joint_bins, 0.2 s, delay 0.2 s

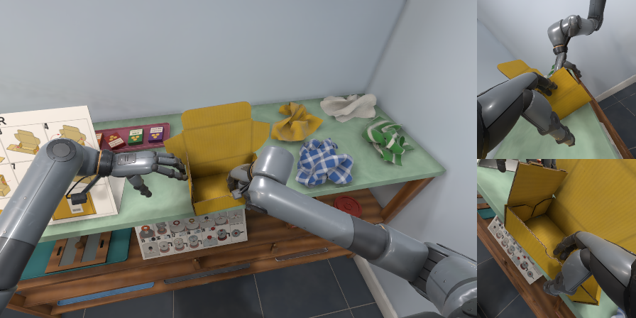R joints 17 40 -42 124 24 -77 40, 486 -91 842, -10 1 -99, 94 33 -10, 60, tips 17 8 124, 27 85 125, 6 84 124, -16 85 121. L joints 19 38 -13 106 96 -75 -55, 521 112 906, 4 -42 -91, -8 90 -42, 96, tips 18 11 123, 29 -106 123, 6 -101 125, -18 -103 122. Torso joints 641. Base. Camera 123 -15 1396, 67 -13 -73, -19 -98 0

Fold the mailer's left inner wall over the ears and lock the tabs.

128 128 128 128 128 128 128 187 128 128 128 128 128 128 128 128 128 128 128 128 124 125 129 134 128 132 128 234 128 129 128 127 134 128 128 126 128 128 130 128 128 128 128 128
